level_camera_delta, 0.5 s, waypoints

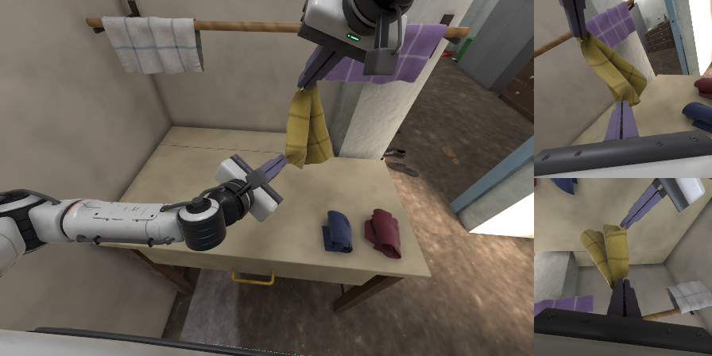R 78 173 412, -24 75 61, -95 -32 2, 2. L 34 345 357, 50 29 81, 72 38 -58, 2. Base. Head 6 49. Camera 1358, 0 75 66, 100 0 0

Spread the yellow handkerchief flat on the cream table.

R514518486500494501503 L450477488503507541498 B500500500
